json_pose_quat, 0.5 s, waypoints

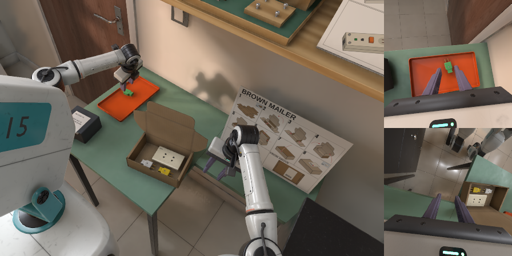R 512 -194 136, -5 20 -98, -22 95 21, 44. L 663 385 84, 15 35 -92, 98 3 17, 42. Base. Camera 68 -341 955, 53 31 -79, 60 -80 9
{"right": {"position": [0.512, -0.194, 0.136], "rotation": [0.011, 0.115, -0.988, -0.104], "gripper": 0.044}, "left": {"position": [0.663, 0.385, 0.084], "rotation": [0.066, -0.672, -0.715, -0.182], "gripper": 0.042}, "base": [0.000, 0.000, 0.000]}

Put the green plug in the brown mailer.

{"right": {"position": [0.513, -0.194, 0.136]}, "left": {"position": [0.671, 0.406, 0.027], "rotation": [0.064, -0.678, -0.709, -0.184]}}
